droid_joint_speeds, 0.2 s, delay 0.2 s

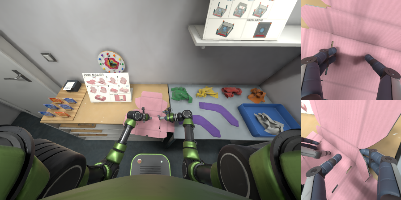R joints 9 -5 91 67 -94 32, 493 -95 862, 52 54 -66, 57 -80 -20, 47, tips 0 -31 145, 12 31 146, -12 33 147. L joints -17 -7 100 33 -67 96, 466 60 821, 30 4 -95, 4 -100 -3, 70, tips 0 43 145, 12 -43 147, -12 -44 146. Torso joints 694. Base. Camera 99 0 1687, 55 1 -83, 1 -100 0

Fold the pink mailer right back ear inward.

[-0.27, 0.14, -0.14, 0.02, 0.25, 0.10, 0.66, 0.000, 0.000, 0.000, 0.000, -0.014, 0.001, 0.000, -0.007, -0.002, 0.00, 0.00, 0.00, 0.00, 0.00, 0.01, 0.45, 0.000, 0.005, -0.003, 0.000, 0.000, 0.000, 0.000, 0.006, 0.000, -0.001, 0.000, 0.000, 0.00]
